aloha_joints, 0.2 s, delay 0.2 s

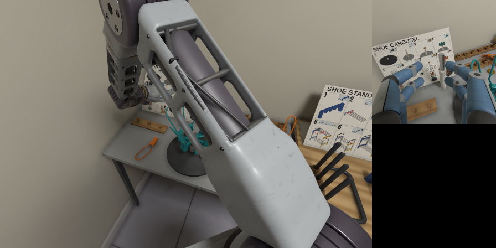R joints -20 50 97 90 -59 60, 938 27 241, 56 -71 -44, -81 -57 -12, 44, tips 19 -30 147, 18 30 146, -18 30 146, -18 -30 146. Torso joints 483. Base. Head -19 44. Camera 252 164 698, 68 -23 -69, -32 -95 0
[-0.354, 0.877, 1.686, 1.578, -1.027, 1.047, 0.35, 0.019, -0.030, 0.147, 0.018, 0.030, 0.146, -0.018, 0.030, 0.146, -0.018, -0.030, 0.146, 0.483, 0.000, 0.000, 0.000, -0.330, 0.768]

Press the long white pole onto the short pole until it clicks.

[-0.349, 1.125, 1.549, 1.519, -1.211, 1.091, 0.35, 0.019, -0.030, 0.147, 0.018, 0.030, 0.146, -0.018, 0.030, 0.146, -0.018, -0.030, 0.146, 0.483, 0.000, 0.000, 0.000, -0.331, 0.768]
